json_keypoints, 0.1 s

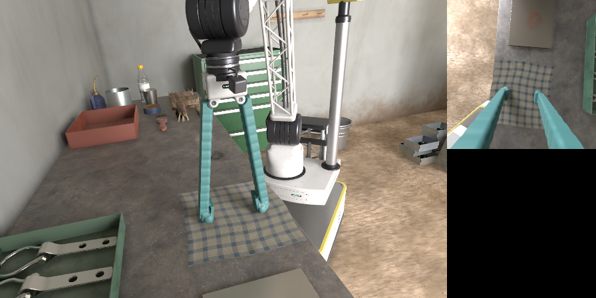R 802 146 824, 0 0 -100, 68 -74 0, 100. Camera 1267 435 1220, -76 -50 -41, -51 85 -8
{"arm": {"points": [801.1, 145.7, 944.0, 761.1, 189.8, 823.8, 842.1, 101.3, 824.2]}}

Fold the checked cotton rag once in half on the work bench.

{"arm": {"points": [788.6, 157.6, 942.8, 747.1, 200.3, 822.6, 831.2, 114.7, 823.0]}}
